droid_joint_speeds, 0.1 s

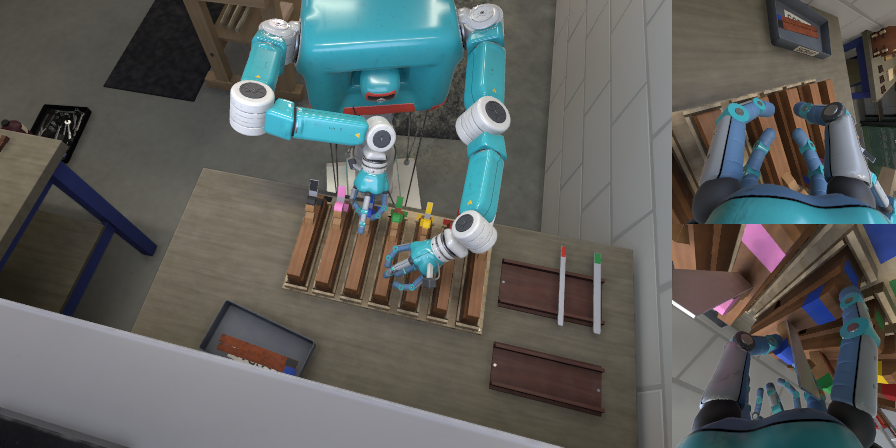R joints 108 33 -90 103 71 -85 20, 505 -60 128, 56 -16 -81, 27 96 0, 11, tips 0 -11 121, 76 0 122, 0 13 121, -75 0 122. L joints 93 12 -46 14 -73 71 -56, 672 -9 157, 16 -75 -65, 29 -59 75, 33, tips 0 23 123, 23 0 123, 0 -23 123, -23 0 123. Torso joints 391. Base. Camera 998 -87 1126, -43 -5 -90, 3 100 -7

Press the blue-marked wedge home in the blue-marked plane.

[-0.04, 0.00, -0.02, -0.03, -0.04, 0.04, -0.01, 1.00, 0.000, 0.000, 0.000, 0.000, 0.000, 0.000, 0.000, 0.000, 0.000, 0.000, 0.000, 0.000, 0.00, 0.00, 0.00, 0.00, 0.00, 0.00, 0.00, 0.74, 0.000, 0.000, 0.000, 0.000, 0.000, 0.000, 0.000, 0.000, 0.000, 0.000, 0.000, 0.000, -0.001, 0.000, 0.000, 0.00]
